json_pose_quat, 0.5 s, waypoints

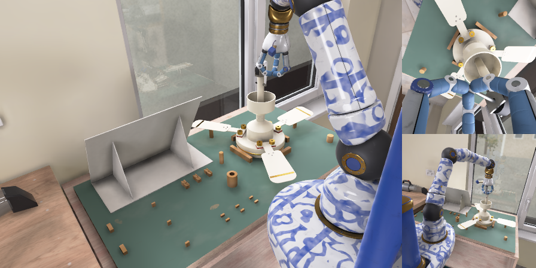R 506 -210 344, 8 0 -100, 100 5 8, 5, tips 0 -9 132, 10 5 132, -10 4 133. Base. Camera -172 553 733, 71 -47 -52, -59 -81 -8
{"arm": {"position": [0.506, -0.210, 0.344], "rotation": [0.029, 0.687, 0.725, 0.030], "gripper": 0.005, "thumb": [0.000, -0.009, 0.132], "index": [0.010, 0.005, 0.132], "middle": [-0.010, 0.004, 0.133]}, "base": [0.000, 0.000, 0.000]}

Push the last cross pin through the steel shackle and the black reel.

{"arm": {"position": [0.489, -0.211, 0.344], "gripper": 0.000, "thumb": [0.000, -0.006, 0.130], "index": [0.001, 0.002, 0.126], "middle": [-0.001, 0.003, 0.128]}}
